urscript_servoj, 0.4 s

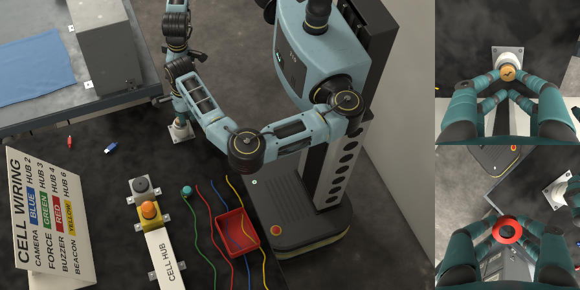R joints 109 54 -104 123 -80 85 -163, 394 -176 1031, 0 0 -100, 64 76 0, 29, tips 18 -23 130, 19 22 130, -19 23 130, -19 -24 131. L joints 89 10 -88 91 -91 92 -10, 426 -38 1003, 0 0 -100, 0 -100 0, 19, tips 19 18 131, 19 -18 131, -19 -8 128, -19 8 127. Torso joints 730. Base. Camera 621 884 2344, -16 -50 -85, -94 33 -2
servoj([1.9079, 0.9483, -1.8188, 2.1418, -1.3942, 1.4880, -2.8493]) # right
rq_move(190) # right
set_thumb([0.018, -0.023, 0.130]) # right
set_index([0.019, 0.022, 0.130]) # right
set_middle([-0.019, 0.023, 0.130]) # right
set_ring([-0.019, -0.024, 0.131]) # right
servoj([1.5477, 0.1809, -1.5293, 1.5831, -1.5937, 1.6097, -0.1692]) # left
rq_move(211) # left
set_thumb([0.019, 0.018, 0.131]) # left
set_index([0.019, -0.018, 0.131]) # left
set_middle([-0.019, -0.008, 0.128]) # left
set_ring([-0.019, 0.008, 0.127]) # left
set_torso([0.730])
set_base([0.000, 0.000, 0.0000])

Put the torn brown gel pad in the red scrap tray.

rq_move(224) # right
set_thumb([0.018, -0.013, 0.127]) # right
set_index([0.020, 0.003, 0.123]) # right
set_middle([-0.018, 0.002, 0.123]) # right
set_ring([-0.018, -0.003, 0.124]) # right
servoj([1.5690, 0.1988, -1.5085, 1.6012, -1.5718, 1.6335, -0.1687]) # left
rq_move(245) # left
set_thumb([0.019, 0.007, 0.127]) # left
set_index([0.019, -0.001, 0.124]) # left
set_middle([-0.019, -0.001, 0.125]) # left
set_ring([-0.019, 0.001, 0.125]) # left
set_base([0.000, 0.000, 0.0001])
